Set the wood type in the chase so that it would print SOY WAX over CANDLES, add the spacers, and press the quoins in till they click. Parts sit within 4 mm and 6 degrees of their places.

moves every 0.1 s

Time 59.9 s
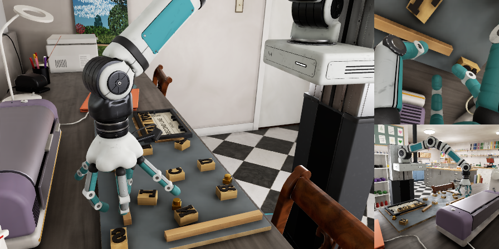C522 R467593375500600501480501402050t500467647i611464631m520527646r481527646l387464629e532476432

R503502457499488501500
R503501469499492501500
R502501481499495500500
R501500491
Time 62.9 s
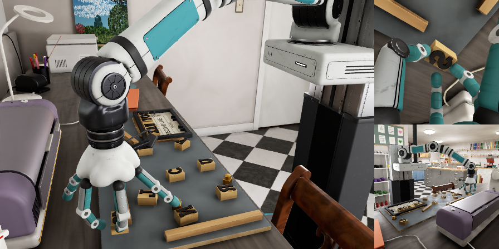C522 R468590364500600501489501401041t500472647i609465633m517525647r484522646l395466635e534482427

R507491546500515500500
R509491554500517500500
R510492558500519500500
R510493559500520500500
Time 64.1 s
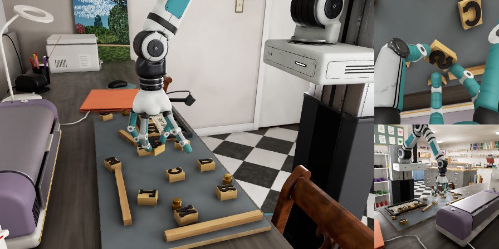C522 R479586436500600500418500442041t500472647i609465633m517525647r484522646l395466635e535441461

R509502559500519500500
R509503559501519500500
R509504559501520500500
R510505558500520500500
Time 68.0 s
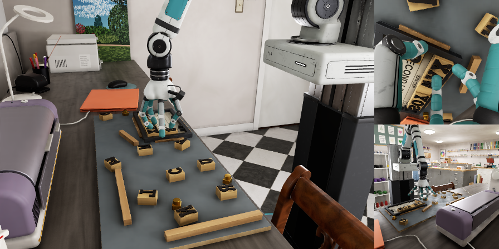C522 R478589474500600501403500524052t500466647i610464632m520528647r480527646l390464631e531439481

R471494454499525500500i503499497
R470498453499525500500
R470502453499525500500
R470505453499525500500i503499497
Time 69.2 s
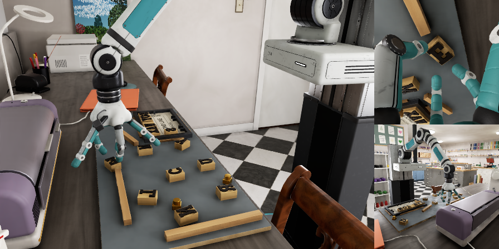C522 R451594433500600500446500584052t500466647i611464631m520527647r480527646l388463629e521462459

hold
R501499501
hold
R501502501
R501508501
R501511502500501500500t500504500i502499498m498497500r502498500
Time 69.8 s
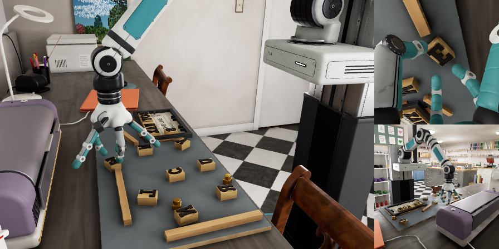C522 R452596433500600500446500584052t500466647i611464631m520527647r480527646l388463629e521463459

R501509501t500506500m497496500r503497500
R501505501m497496500
Ri501500499m497497500r502496500
R500499501t500502499i499500500m499498499r500499500l502500501
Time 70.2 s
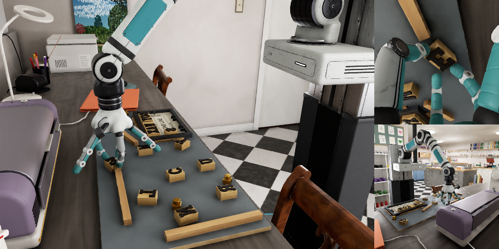C522 R452599433500600500447500584043t500471647i612463630m518525647r483524646l388463629e520465459

Ri498501502l504501504
Rt500504498i498501502m498496498r501499499l505502504
Rl504502504
Rm498496499
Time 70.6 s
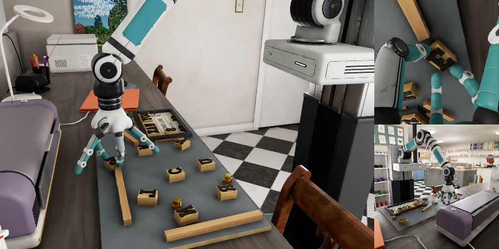C522 R451599433500600500447500584042t500472646i609465633m517525647r483523646l392465634e520465459

Rt500503499l503501502
hold
hold
R500493502i499500501
R501487502
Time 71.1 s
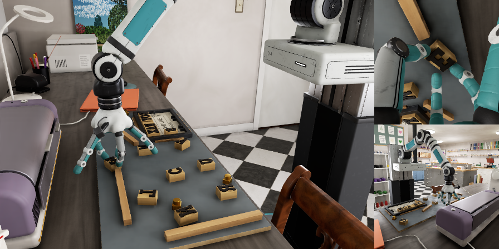C522 R451598433500600500446500584041t500472646i609465633m517525647r484522645l395466636e520464459

R501481501
R502479502500499500500
R505481508500496500500
R509487517500492500500
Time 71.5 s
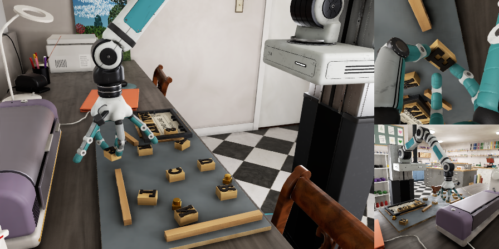C522 R452590434500600500444500583041t500472646i608465633m517525647r484522645l395466636e523458461

R514490528500486500500
R519489537500481500500
R523490543500478500500
R525493546500476500500
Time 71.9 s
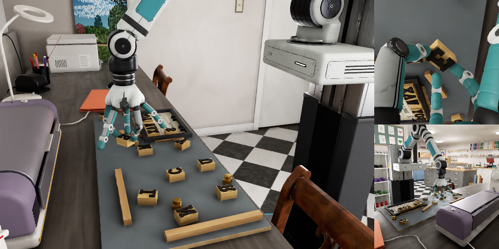C522 R460586449500600500425500566041t500472646i608465633m517525647r484522645l395466636e527448468

R525496547500476500500
R525499547501476499500
R525502547501475499500
R525504547500475500500
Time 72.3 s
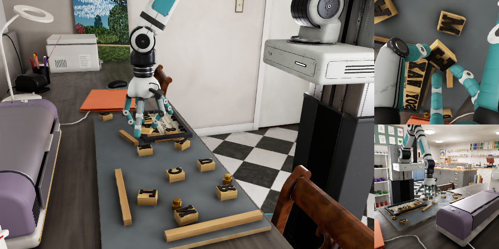C522 R470586469500600500406500534041t500472646i608465634m517525647r484522645l395466636e530441478

R524505547500475500500
R525507546501476500500
R522507542501478500500
R519507536500481500500
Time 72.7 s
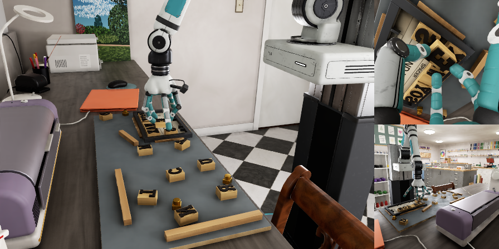C522 R480589488500600500400500499041t500472646i608465634m517525647r484522645l395466636e532438488

R514505526500486500500
R510503517501491500500
R505501508
hold
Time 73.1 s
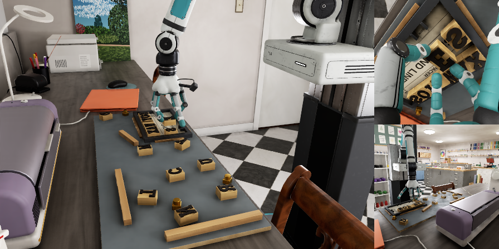C522 R485591496500600500401500484041t500472646i608465634m517525647r484522645l395466636e533438493

R501499500500500500500
hold
R501499501
R500501501
R500507500500501500500
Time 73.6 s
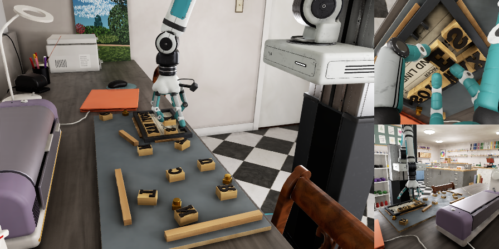C522 R485591496500600500401500484041t500472646i608465634m517525647r484522645l395466636e532438493

R499514498500502500500
R500515498500502500500
R500511499t500502500m499497499
R501506500t500501500m500499500
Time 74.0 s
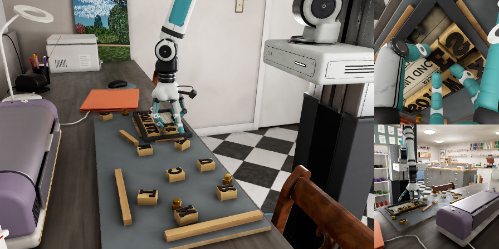C522 R484597495500600500401500486041t500472647i608465634m517525647r484522645l395466636e529442493

R502503499t500499500m500501500
Rr499501500
Rm501501500
Rt500499500m501501500r499502500
Rt500497500m502502500r498503500
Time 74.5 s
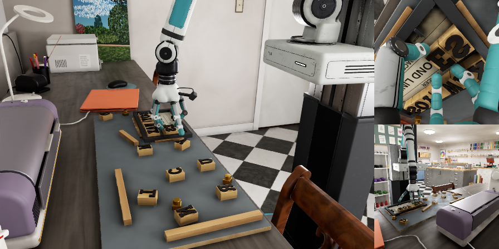C522 R485598495500600500401500486044t500471647i608465634m518526647r483523645l395466636e528443492

Rr499502500
Rm502502500r499501500
Rm502502500
Rm502502500
hold
R500500500m501502500
Rm501503501
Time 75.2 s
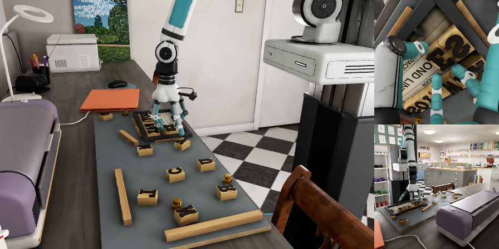C522 R484598495500600500401500486048t500468647i608465634m519527646r482525645l395466636e528443492

hold
hold
R501492500m502504501
R501486499
R501486492500501500500t500499499i501500499m500501500r500501500l498499498
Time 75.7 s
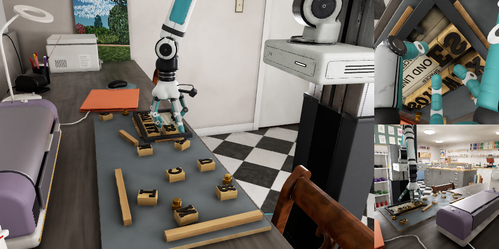C522 R484594494500600500401500486050t500468647i608465634m521530647r482525645l395466636e530441492

R500490482500503500500t500499500i503499497m499498500r499501501l495498496
R499491468500504500500i504499496r499502501l494498495
R498491458500505500500i504499496
R498491450500507500500l496499497
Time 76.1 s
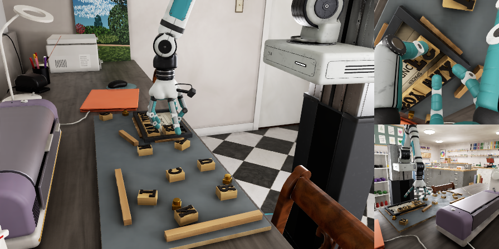C522 R484590479500600500400500493051t500467647i608465634m520528647r481527646l390464631e532438484

R498493447500507500500i503499498l497499498
R498494446499507500500i505498495
R498496446499507500500i504499496r499500500
R498498446499507500500i503499497
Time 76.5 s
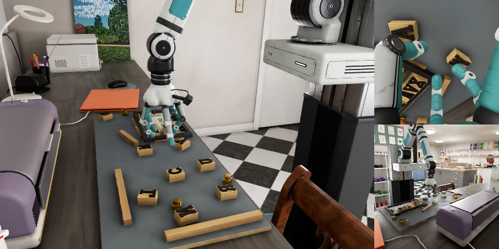C522 R482589455500600501400500504051t500467647i611464630m520528647r481527646l387463629e534439471

R498500445499507500500
R498501445499508500500
R498502446499508500500
R498503446499507500500
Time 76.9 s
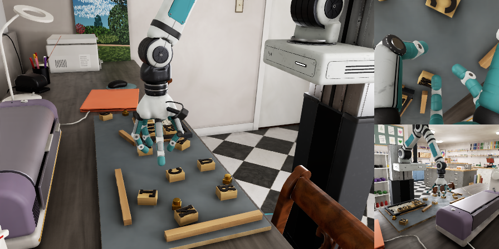C522 R481590431500600501401500516051t500467647i613464629m520528647r480527646l387463629e534443459

R498504447499507500500
R498505446499507500500
R498506447499507500500
R498506452499506500500
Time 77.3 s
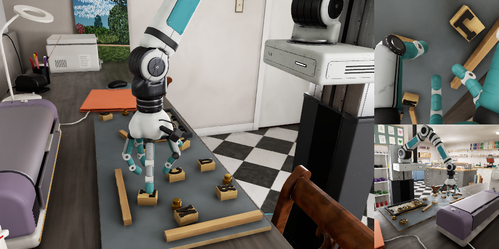C522 R480592408500600501404500526051t500467647i613464629m520528647r480527646l387463629e534451447

R498504459499506500500
R499502470499504500500
R500501481499502500500
R500500492
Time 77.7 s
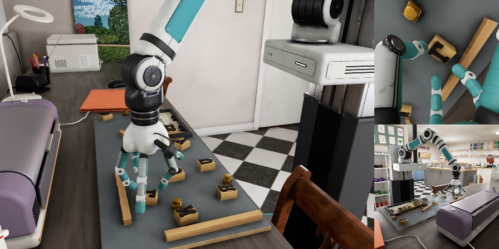C522 R479594396501600500405501531051t500467647i613464629m520528647r480527646l387463629e535457440

hold
R501499501500500501500
hold
hold
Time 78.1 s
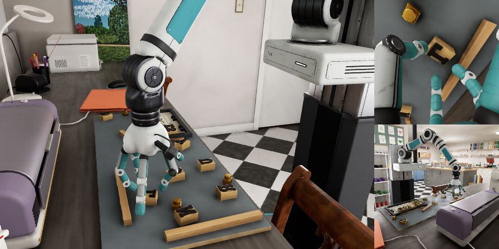C522 R479594396500600500405500531051t500467647i613464629m520528647r480527646l387463629e535457439

hold
hold
hold
R500498502
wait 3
R501505501
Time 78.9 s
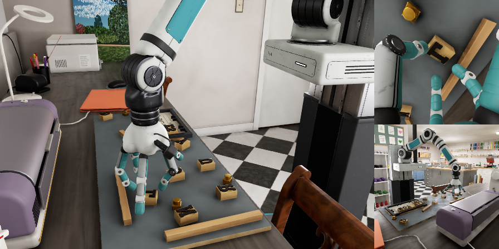C522 R479594396500600500405500531051t500467647i613464629m520528647r480527646l387463629e535457440

R501510501500501500500t500502500m499498500r501499500
R501511501t500505500m497495500r503497500
R501508501t500505500
Rt500504500m497496500r503496500
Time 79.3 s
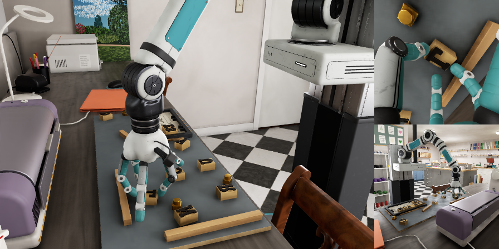C522 R479598396500600500405500532044t500471647i613464629m518525647r482525646l387463629e534460439

R501500501499500500500t500502499m498498499r501499500
Rt500502499i497501503l502501502
Rt500504498i495502505m498496498r501499499l503501503
R501498501t500503499i494502505
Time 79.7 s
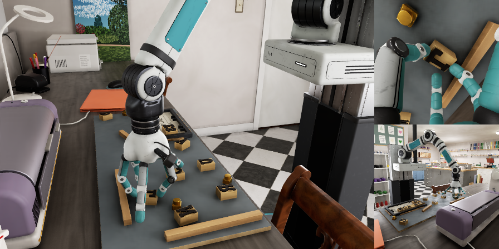C522 R479599396500600500405500532042t500472646i611464631m517524647r483523646l388464630e533460439

R501493501i497501503l503501502
R500487501
R500481501i498500501l501500501
R501479503i500500499l503501503
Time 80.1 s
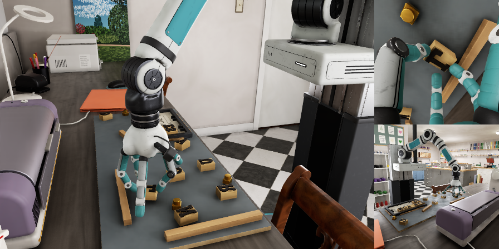C522 R479594396500600500405500532041t500472646i608465634m517524647r484522646l392465633e535457440

R501482511500499500500
R501488521500498500500i499500501l501500501
R501491535500497500500
R502491547500496500500
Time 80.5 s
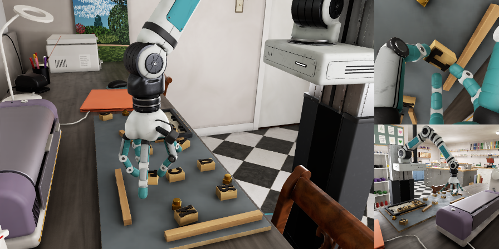C522 R479589404500600500405500530041t500472646i607465634m517524647r484522646l393465635e536451445

R503491555500496500500
R503492559501496500500
R503494561501495500500i501500499m499496499
R502496561500495500500
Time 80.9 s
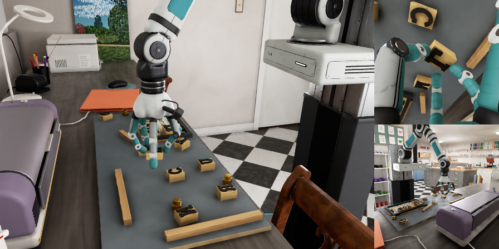C522 R480586429500600500403500523041t500472646i605466636m517524647r484522646l392465634e536442457

R502498560500495499500
R503500560501495499500i499500500
R503501560501495500500
R503502561501495500500
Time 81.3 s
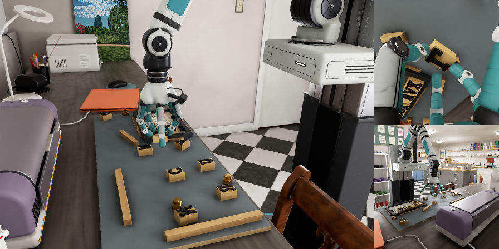C522 R481586455500600499401501515041t500472646i605466636m517524647r484522646l392465634e535438470

R503504561501495500500
R502505561500495500500
R502505560500495500500
R503506559501495500500
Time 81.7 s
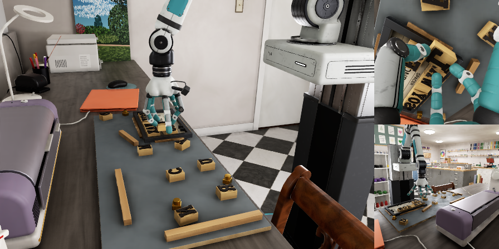C522 R482588481501600499400501508041t500472646i604466636m517524647r484522646l392465634e533437484

R503506554501496500500
R503505547501496501500
R502504534501497501500
R502502521
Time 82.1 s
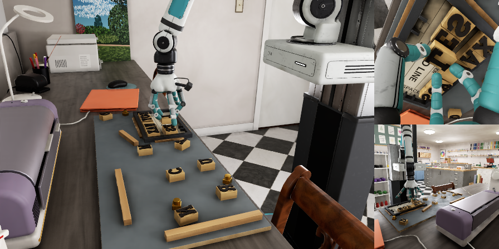C522 R483590501500600499400500502041t500472646i604466636m517524647r484522646l392465634e532439495

R501501510
hold
hold
hold
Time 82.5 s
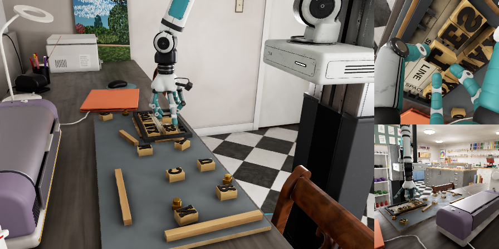C522 R483591503500600500400500502041t500472646i604466636m517524647r484522646l392465634e532439497

hold
hold
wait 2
R499506498500499500500
R498513497
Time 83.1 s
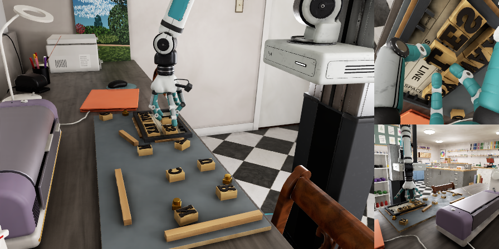C522 R483593503500600500400500501041t500472646i604466636m517524647r484522646l392465634e531440497

R499514498
R500510499m499497499
R501506499t500501500m500499500
R502503499t500499500m500501500
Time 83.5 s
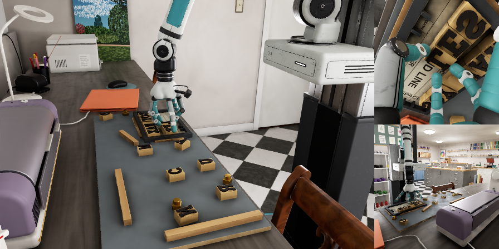C522 R482597502500600500400500501041t500472647i604466636m518524647r484522646l392465634e528443496

Rr499501500
R501500500t500499500m501501500
Rt500499500r499502500
Rt500498500m502502500r498502500
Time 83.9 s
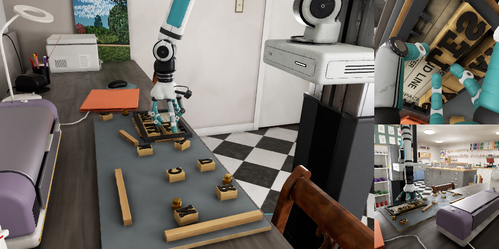C522 R482597502500600500400500501044t500470647i604466636m518525647r483524646l392465634e528444496

Rt500498500m502503500r499501500
Rm502503500
R501498501m502503500
R500492500t500499500m503504500r499501500
R499486501
